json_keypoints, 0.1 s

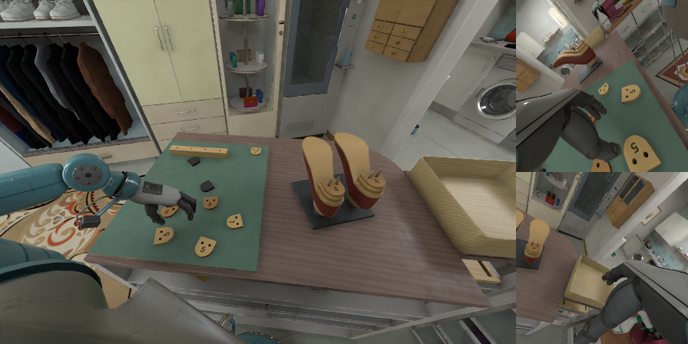R 419 -379 403, 0 0 -100, 100 0 0, 96, tips 15 -12 123, 21 106 124, 4 106 125. L 279 363 64, 1 -1 -100, -68 73 -1, 59, tips 15 -10 124, 24 -84 126, 6 -83 125. Base. Head 27 45. Camera 132 37 513, 64 32 -70, 45 -89 0
{"right": {"points": [419.6, -379.1, 523.1, 361.5, -378.8, 403.2, 477.5, -378.9, 403.1], "thumb": [15.0, -12.0, 123.1], "index": [21.2, 105.6, 124.3], "middle": [4.0, 106.3, 125.3]}, "left": {"points": [277.6, 364.1, 183.5, 252.5, 392.0, 62.9, 306.2, 334.7, 64.1], "thumb": [15.3, -10.2, 124.4], "index": [24.4, -84.0, 125.8], "middle": [6.4, -83.5, 124.9]}, "base": [0.0, 0.0, 0.000], "head": [0.463, 0.778]}

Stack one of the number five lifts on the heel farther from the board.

{"right": {"points": [419.6, -379.2, 523.0, 361.5, -379.1, 403.1, 477.5, -379.2, 403.0]}, "left": {"points": [246.8, 379.8, 168.2, 222.6, 410.4, 48.1, 271.4, 348.7, 48.3], "thumb": [15.3, -10.3, 124.5], "index": [24.3, -84.2, 125.8], "middle": [6.4, -83.7, 125.0]}, "head": [0.461, 0.777]}
